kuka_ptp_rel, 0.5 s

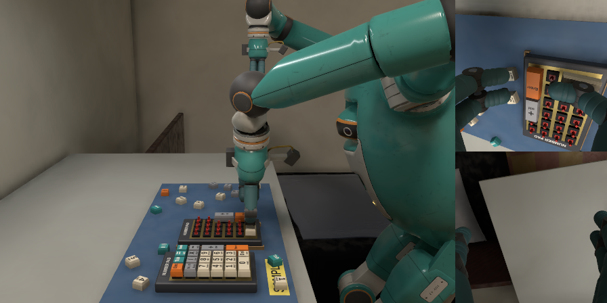R joints 125 69 -67 119 116 -98 -8, 390 -135 220, 0 0 -100, 0 100 0, 126, tips 0 -75 146, 12 74 147, -12 74 147. L joints 94 113 -84 122 -65 60 118, 382 357 52, 4 -31 -95, -8 95 -31, 36, tips 0 25 127, 12 -28 131, -12 -28 131. Torso joints 402. Camera 337 1071 349, 11 -96 -25, -99 -12 -1

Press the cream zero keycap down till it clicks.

R: PTP_REL {A1 -0.38, A2 0.37, A3 -0.03, A4 0.37, A5 -0.10, A6 0.27, A7 -0.15}
L: PTP_REL {A1 6.97, A2 -8.01, A3 3.31, A4 -0.15, A5 -8.61, A6 9.71, A7 16.47}
L: GRIP(26.2)
L: SET_thumb({thumb_x 0.0, thumb_y -10.0, thumb_z -1.4})
L: SET_index({index_x 0.0, index_y 6.8, index_z 0.1})
L: SET_middle({middle_x 0.0, middle_y 7.1, middle_z 0.1})
SET_torso({t1 1.4})
